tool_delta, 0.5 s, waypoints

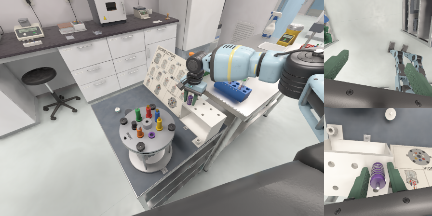R 139 459 492, 0 100 0, -80 0 59, 35. L -457 233 29, 0 100 0, 96 0 27, 110. Base. Head -16 46. Camera 619, 0 72 69, 100 0 0

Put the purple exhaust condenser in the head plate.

R500500500500500500474 L500500500 E499500
